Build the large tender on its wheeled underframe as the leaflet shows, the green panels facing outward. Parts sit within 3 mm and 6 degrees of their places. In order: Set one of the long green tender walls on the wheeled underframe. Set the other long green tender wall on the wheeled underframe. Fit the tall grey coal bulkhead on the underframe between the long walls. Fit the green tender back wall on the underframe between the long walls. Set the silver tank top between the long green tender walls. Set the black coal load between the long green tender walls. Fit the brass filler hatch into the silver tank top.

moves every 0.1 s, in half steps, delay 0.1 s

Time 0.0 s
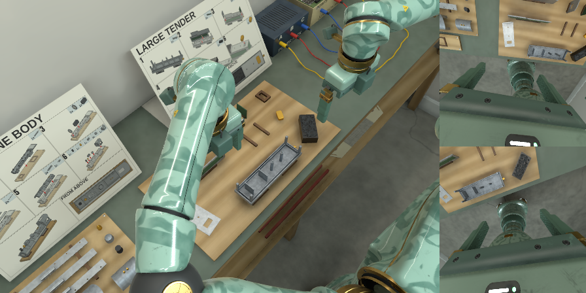C557 R560670387500600500577500564110e627620416 L489661346500600500577500564110e479624277

hold
B501500501
B505500503
R500500500 L500500500 B510500507
B515500510
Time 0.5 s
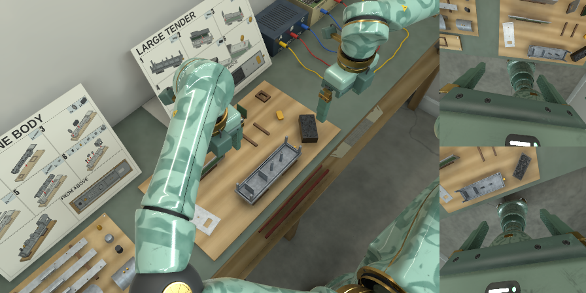C557 R559670388500600500577500564110e626620416 L489661346499600500577500564110e479624277

B519501513
B522501515
B523501516
B523500515
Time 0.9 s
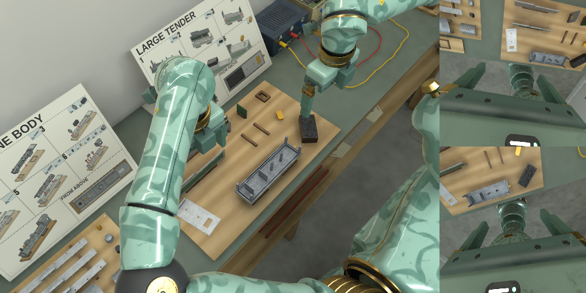C557 R550670392500600500574500567110e617620422 L481661348500600500574500567110e475624278

B522500514
B519500513
L502498498 B516501511
B511501508
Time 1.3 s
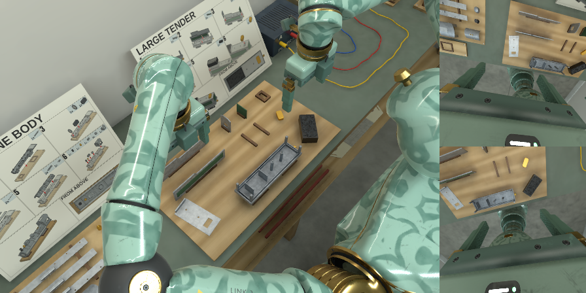C557 R540670396500600500571500570110e606620430 L473661350500600500571500570110e470624279

B506500504
hold
hold
hold
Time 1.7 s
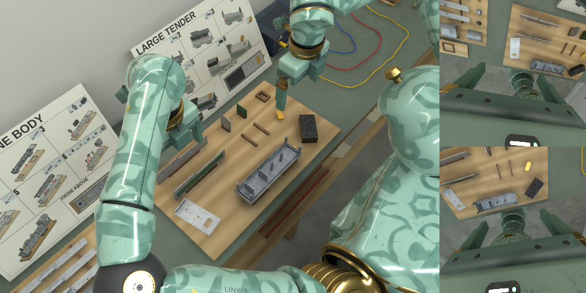C557 R538670397500600500570500571110e602620432 L471661350500600500571500571110e468624280

hold
hold
hold
hold
R517500516 L501518508500516500460
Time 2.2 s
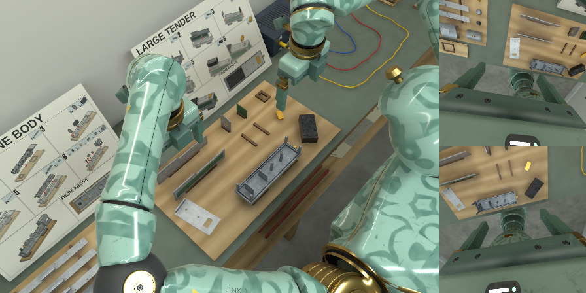C557 R538670397500600500570500571110e602620432 L471661350500600500571500571110e468624280

R532500535 L501542516500532500460
R549500557 L500564526500548500460
R562500569 L501574532500558500460
R566500573 L501580534500562500460
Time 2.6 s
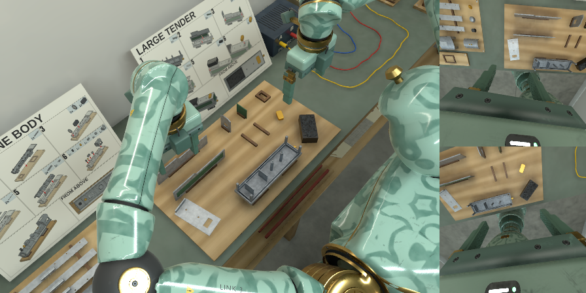C557 R545670406500600500570500571110e614622436 L471670354500600500586500550054e464632284

R566498573 L501580534502564500482
R566500573 L499580535502564500500
R566500573 L499582535502564500500
R561500567 L499580535500562502500
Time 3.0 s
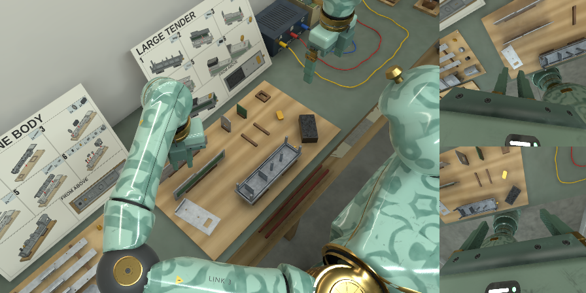C557 R557670419500600500570500571110e627625438 L471685360500600500599500512021e461643290

R554498560 L501580534500564502500
R542498546 L501582532502564500500e501578532
R527498530 L499580533502562500500e505580530
R512500514 L499576531502558500500
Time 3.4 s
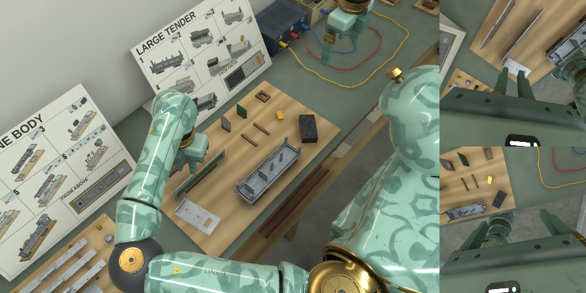C557 R568670432500600500570500571110e640628437 L471703367500600500594500467021e461658297

L498566529502552502500
R502498500 L499550522502540502500
L502534514500528502500
L501514506500514502500
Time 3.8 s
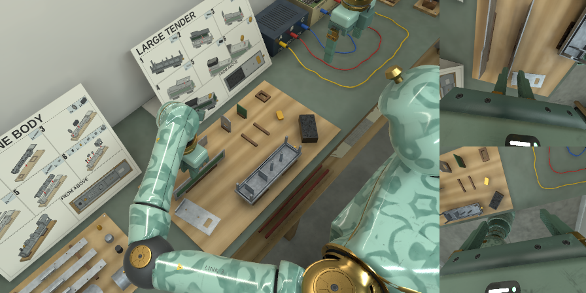C557 R569670434500600500571500571110e641629437 L471717373500600500576500435021e463671302

L500504502
hold
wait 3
L502498498
hold
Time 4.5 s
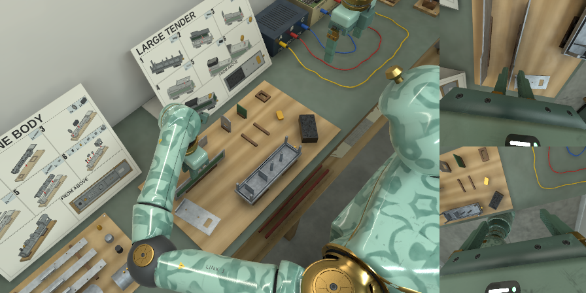C557 R569670434500600500571500571110e641628437 L471719374499600500572501430021e463672303

hold
L500498500
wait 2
L500516498
L500532498
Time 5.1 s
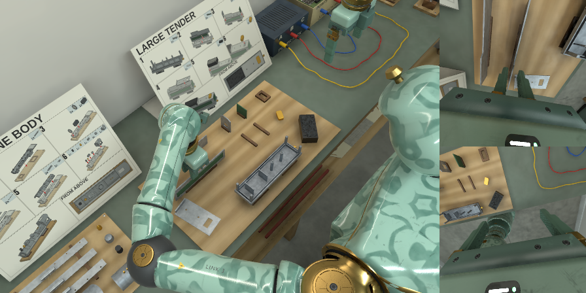C557 R569670434500600500571500571110e641628437 L471719374499600500572501430021e463672303

L500534498
L500524498
L500514500
L500508500
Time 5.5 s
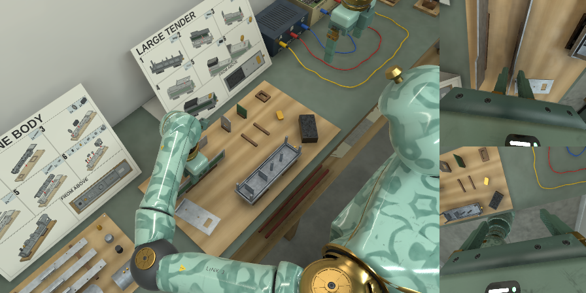C557 R569670434500600500571500571110e641628437 L471726374499600500572500430021e464676302

hold
hold
L500500498500498500479
hold
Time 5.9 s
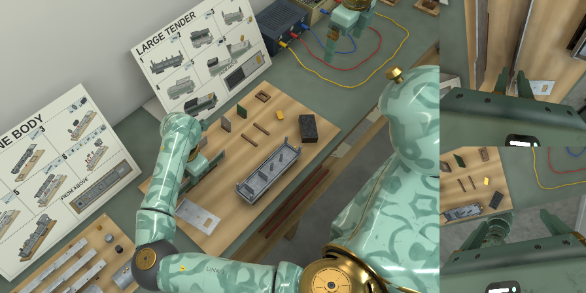C557 R569670434500600500571500571110e641628437 L471726374499600500572500430018e464677302

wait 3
L500500500500500500500
hold
hold
L500474498
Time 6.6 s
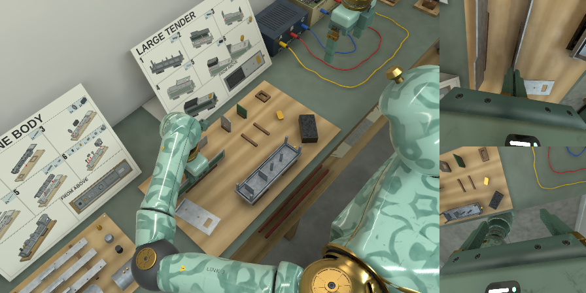C557 R569670434500600500571500571110e641628437 L471726374500600500572500431002e464677302

L504446497500500500500
L520420499
L542416495500500498500
L572436493499500496500
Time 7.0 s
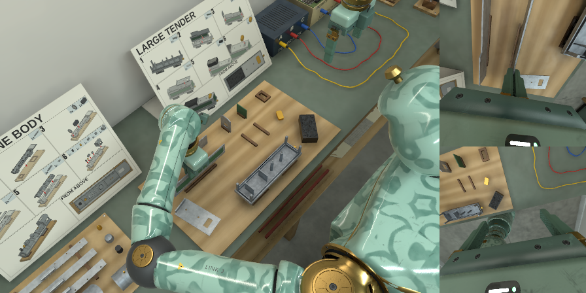C557 R569670434500600500571499571110e641628437 L472717374499600500572500431002e463671303

L596464491497500494500
L608482491497500494500
L610486491497500494500e509488531
L610486491499500494500
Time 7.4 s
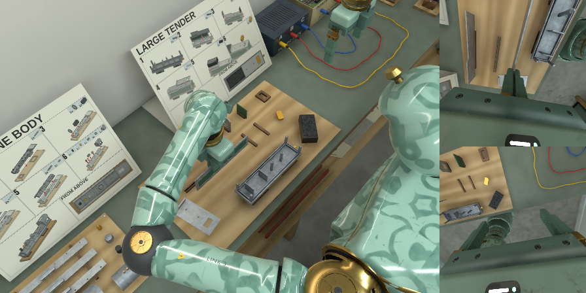C557 R569670434500600500571499571110e641628437 L489708372502600499572498431002e463662306

L608486489499500494500
L602488490499500494500
L592492492499500494500
L570502493
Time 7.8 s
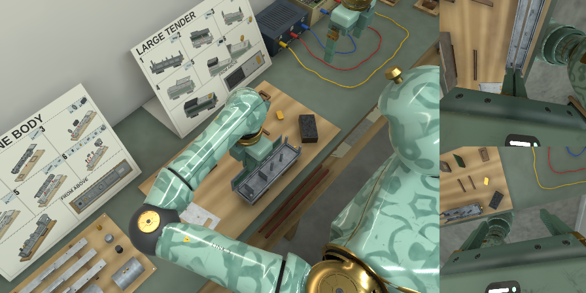C557 R569670434500600500571499571110e641628437 L511706371505600498572495431002e466659314

L542510495499500496500
L520508497
hold
hold
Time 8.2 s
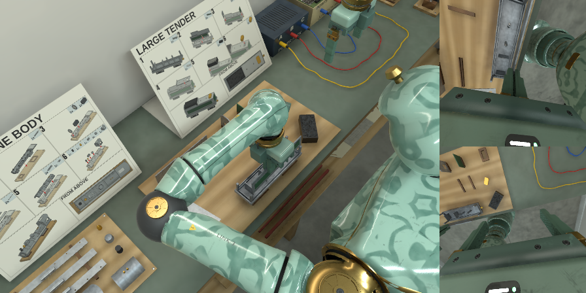C557 R569670434500600500571499571110e641629437 L521707370507600498572493431002e468659319

hold
L501504504
L501512504502502502500
L500514502
L500512498
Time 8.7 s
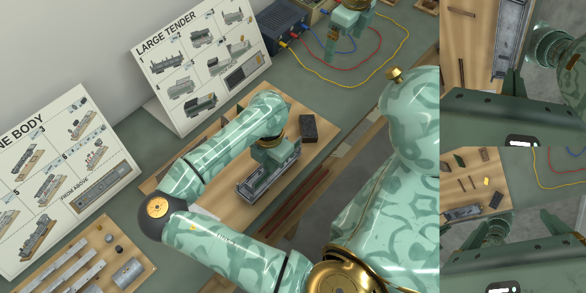C557 R569670434500600500571500571110e641629437 L521708371507600498572494431002e468660319

L501514496498500500500
L504518497496500503500
L504524499497500505500
L502526500e505522505
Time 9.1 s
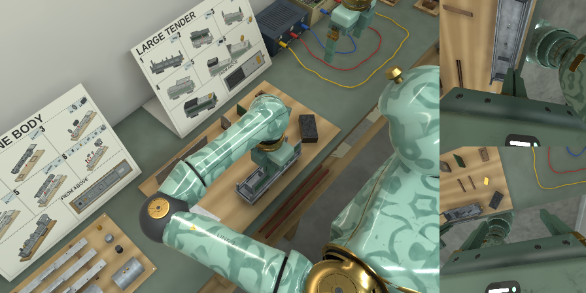C557 R569670434500600500571500571110e641629437 L522712370506600497571494430002e469662320

L502522498e502524500
L502514498500500500500e502516500
L502508498
L500504500
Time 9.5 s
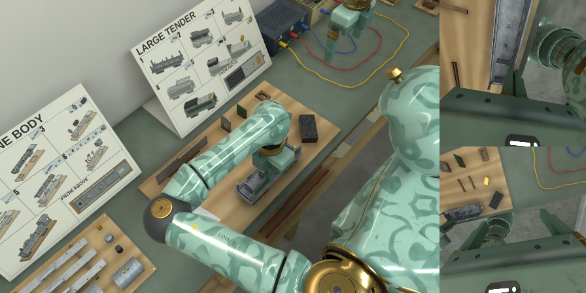C557 R569670434500600500571499571110e641628437 L522717370504600496572494430002e470666320

L496502503
L495500505502500502500
L498500502505500505500
L500504500507500507500
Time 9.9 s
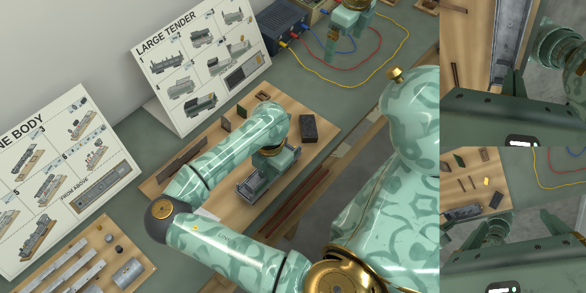C557 R569670434500600500571500571110e641628437 L522718371505600496572494431002e470667320

R500500500 L502508498507500507500
L502510498507500505500
L502506498
L502500498
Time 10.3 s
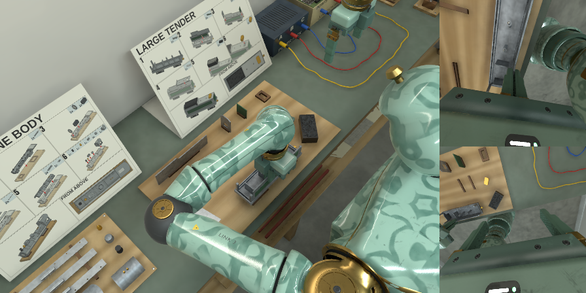C557 R569670434500600500571500571110e641628437 L522719370500600500572500430002e470668320

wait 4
L502500500
hold
hold
L502502500500500500514
hold
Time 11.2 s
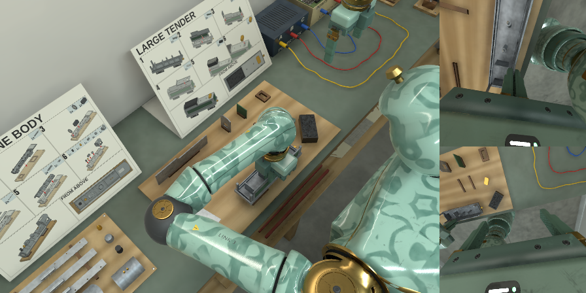C557 R569670434500600500571500571110e641628437 L522720370500600501572501430002e470668320

L500500500
hold
L500498498
hold
hold
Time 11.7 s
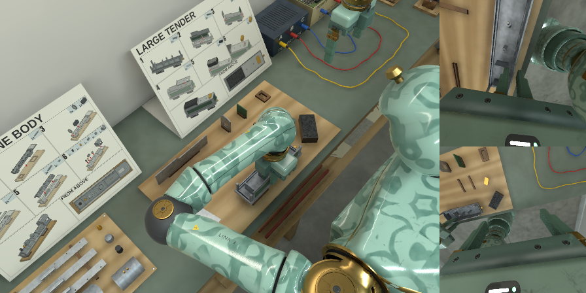C557 R569670434500600500571500571110e641628437 L522720370500600501572501430016e470668320

hold
L498474500
L490450502500500500504
L463446508
L432462517
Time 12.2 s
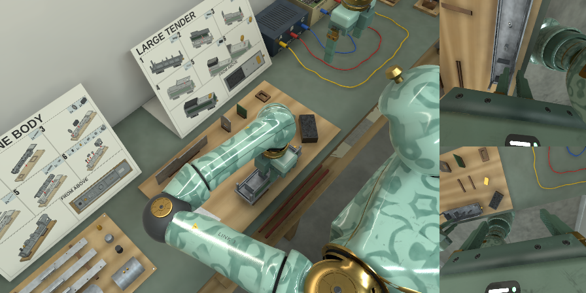C557 R569670434500600500571500571110e641628437 L521715370500600501572501430020e469664320

L409484525e483506466
L401504526e487524470
L399514526
L399514526
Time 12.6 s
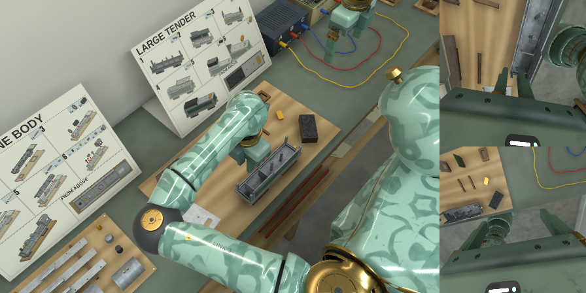C557 R569670434500600500571500571110e641629437 L504711375500600500572500430020e466663314

L397516526
L397516526
L397516526
L399516526
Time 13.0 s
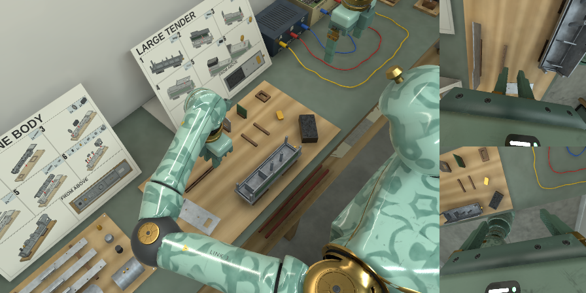C557 R569670434500600500571500571110e641628437 L483714380500600500572500430020e465668310

L405516525
L415516524
L438518518
L461518510
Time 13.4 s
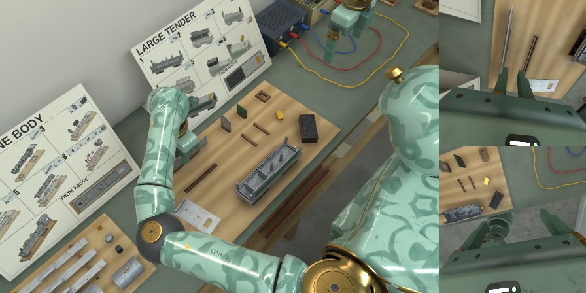C557 R569670434500600501571499571110e641628437 L463717385501600500572499430020e467670313

L483512505
hold
hold
hold
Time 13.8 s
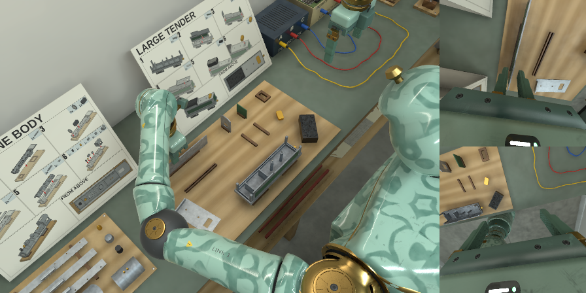C557 R569670434500600500571499571110e641628437 L458720386500600500572500430020e468672315

L502514498500498500500
L504528497
L502530500
L502522500500500502500
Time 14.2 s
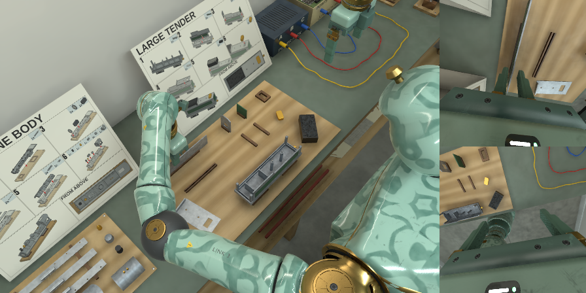C557 R569670434500600500571500571110e641628437 L458723386500600500572500431020e468673315

L502514500
L502508498
L500504500
hold
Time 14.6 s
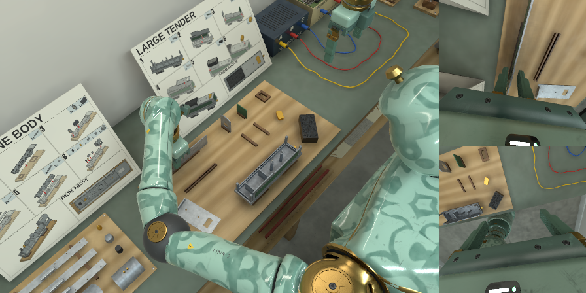C557 R569670434500600500571500571110e641628437 L458726386499600500572500431020e468676315

hold
L502498498500500500480
hold
hold
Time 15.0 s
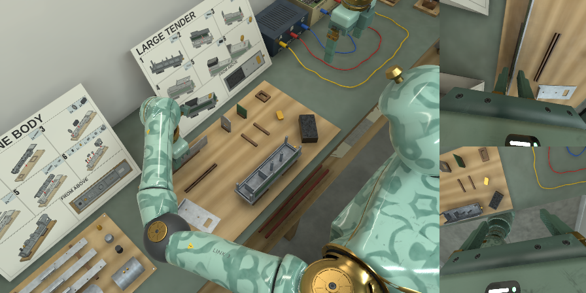C557 R569670434500600500571500571110e641628437 L458727386499600500572500431012e468676315

hold
hold
hold
L500474500
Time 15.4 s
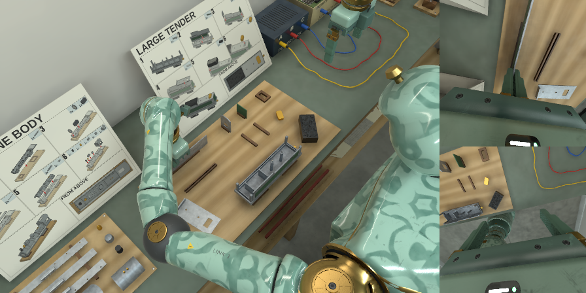C557 R569670434500600500571500571110e641628437 L458727386499600500572500431002e468676315

L502448500
L510422498
L523414494
L553432492
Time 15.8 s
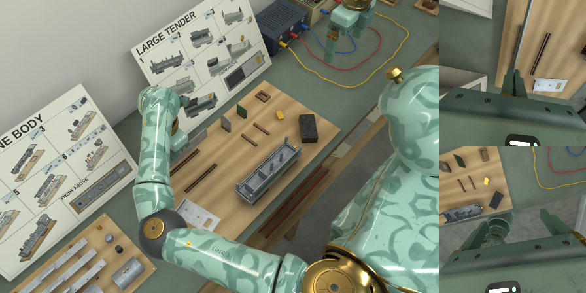C557 R569670434500600500571500571110e641628437 L459716386499600500572501431002e467671315

L583460487502500500500
L597482485504502499500e494496487
L601490484504502499500
L603494484504500499500
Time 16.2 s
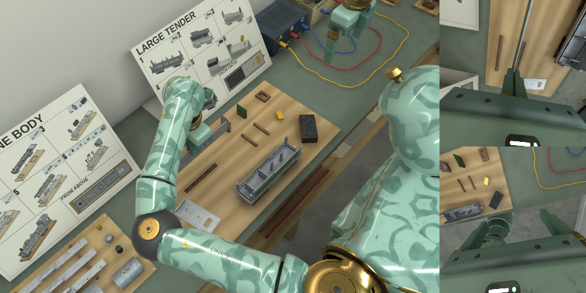C557 R569670434500600500571500571110e641628437 L476708384498600502572503431002e465665312

L605494485504500499500
L605496484504502499500
L603496484504502499500
L595494485
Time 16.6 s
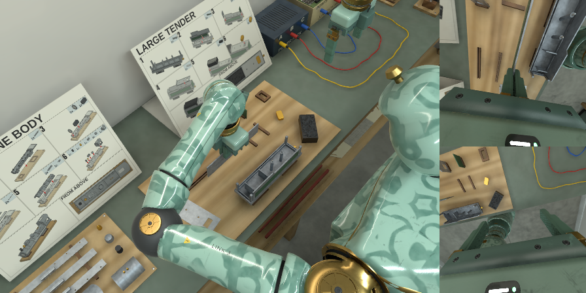C557 R569670434500600500571500571110e641628437 L497707381497600505571506430002e466663313

L585496489502500500500
L564500492e512500524
L543506493502500500500e509508517
L521504495
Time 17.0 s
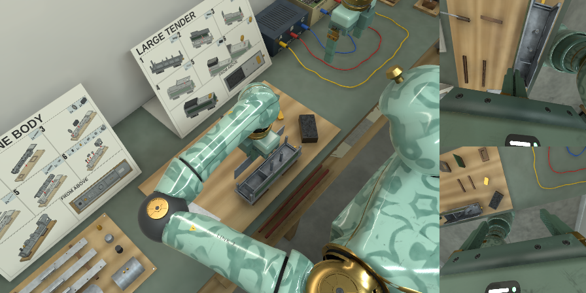C557 R570670434500600500571500571110e641628437 L512707379497600507571507430002e468661319

hold
hold
L500498500
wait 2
L500504500502500500500
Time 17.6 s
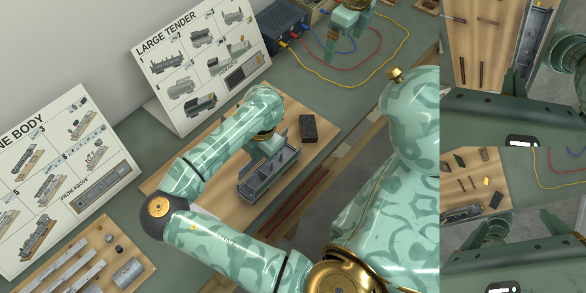C557 R569670434500600500571500571110e641628437 L514708379497600507571507430002e469661320

L500510500
L498512498
L497510496
L499514496498500502500
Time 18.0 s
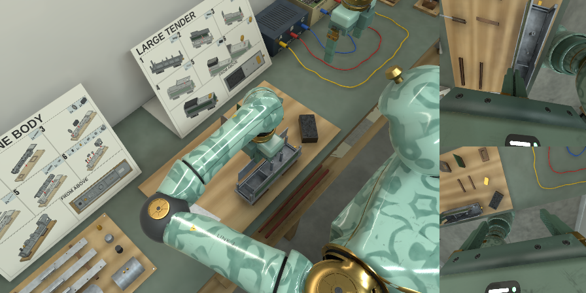C557 R569670434500600500571500571110e641629437 L513710379497600508572508431002e469663320

L500518500497500505500
L500524502
L500526502498500502500
L500522500
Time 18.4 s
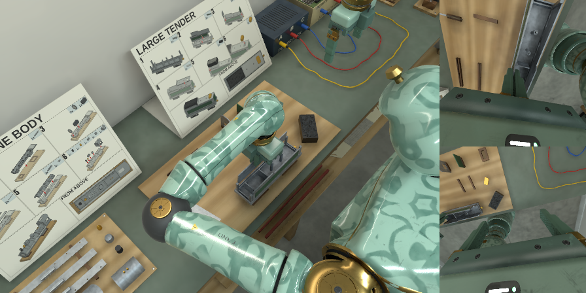C557 R570670434500600500571500571110e641628437 L513714379495600506571508430002e469665320

L500514500
L500506500
L502504500
L504502497500500498500
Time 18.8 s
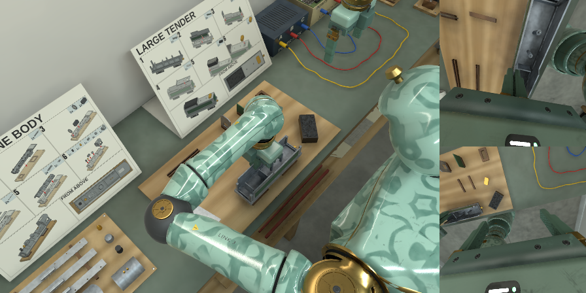C557 R569670434500600500571500571110e641628437 L513718379494600506571508430002e470667321

L505500495497500496500
L503502495495500495500
L502504498495500495500
L500508500495500495500
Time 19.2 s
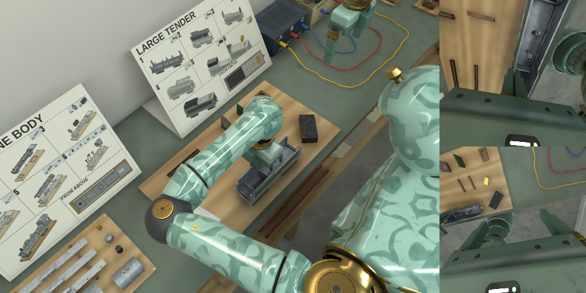C557 R569670434500600500571500571110e641628437 L513718379496600504572506430002e470668321

L498508502495500495500
L500506502
L500500502500500498500
hold
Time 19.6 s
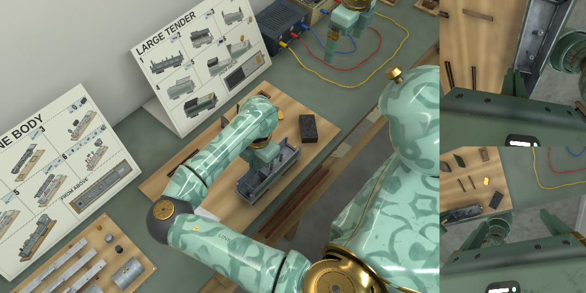C557 R569670434500600500571500571110e641628437 L513720379499600501572501430002e470669321

hold
hold
L500500500500500500514
hold
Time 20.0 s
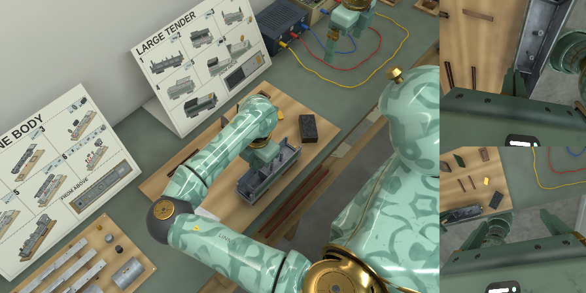C557 R569670434500600500571500571110e641629437 L513720379500600501572501430005e470669321

L502500498
hold
hold
hold
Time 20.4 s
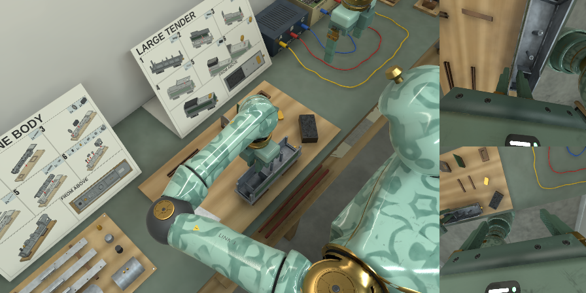C557 R569670434500600500571500571110e641629437 L513720379500600500572501430016e470669321

R477514496500500500460 L498470498
R454528491500500500460 L493444493
R431542487500500500460 L471432472
R417552485500500500460 L449440449e468462440
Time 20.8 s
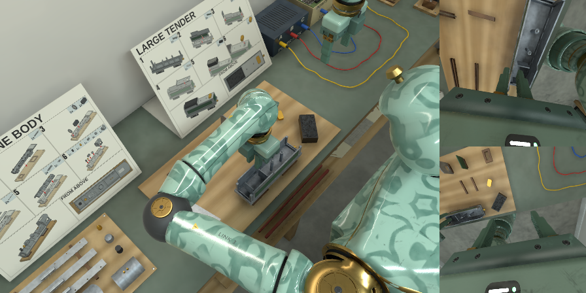C557 R563674433501600500570499571070e637629438 L512713378500600501572501430016e469665321

R408556484500500502460 L433456432e465478416
R406556484500500502480 L425472423e467490404
R408556484 L423478421e472494397
R408558484 L420480419
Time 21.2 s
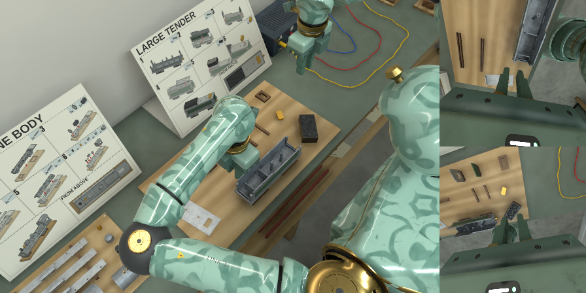C557 R544686430501600500570500571020e619631440 L498704364500600501572501430016e463659305

R408556484502498502500 L421482421
R408556484 L421482421
R408556484 L421480421
R408558484 L421480421
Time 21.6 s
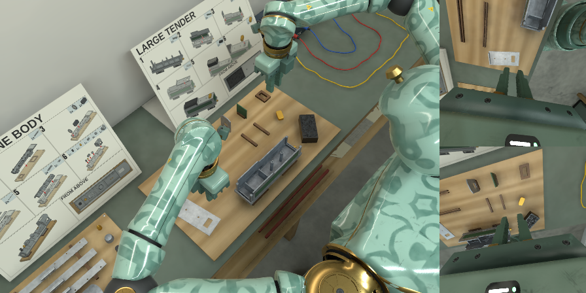C557 R525698426501600500570499572020e599636439 L481700348500600501572501430016e459658283

R409556486 L425482425
R411556486 L433484432
R415554487 L447486448
R423548488 L464492465
